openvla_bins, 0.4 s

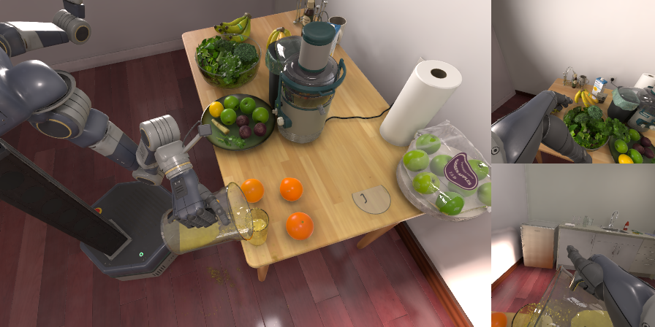R -57 129 605, 57 62 54, 0 66 -76, 0, tips 65 96 79, 22 44 62, 5 46 59, -12 43 56, -29 46 55. L -305 -624 908, 55 76 36, -68 65 -34, 96, tips 15 12 123, 21 -106 124, 4 -106 125, -13 -107 122, -28 -104 102. Camera 824, -4 -53 -85

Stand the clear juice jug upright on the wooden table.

120 125 122 131 149 114 0 128 128 128 128 128 128 128 128 128 128 128 128 128 128 128 128 128 128 128 128 128 255 128 128 128 128 128 128 128 128 128 128 128 128 128 128 128
